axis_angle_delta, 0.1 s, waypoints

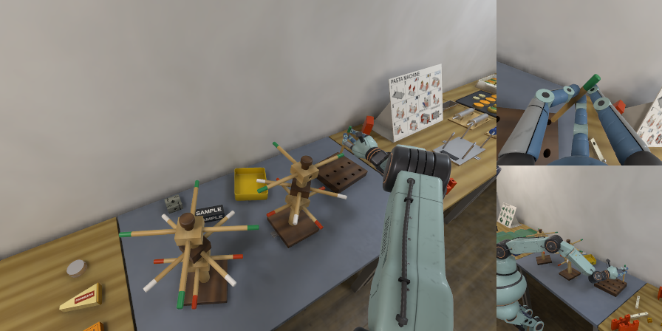R 567 -600 155, 97 -21 -11, -20 -97 10, 16, tips 0 -8 146, 12 17 156, -15 13 156. Base. Head -29 42. Camera 46 170 730, 65 -35 -67, -48 -88 0

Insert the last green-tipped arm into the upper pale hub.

position: -2.3 2.4 3.0; rotation: -0.68 -0.26 0.69 10.7; gripper: 0.1; thumb: 0.0 0.7 -0.3; index: 0.2 -0.4 0.0; middle: 0.0 -0.5 -0.1
base: 0.0 0.0 0.0
head: 0.2 0.0
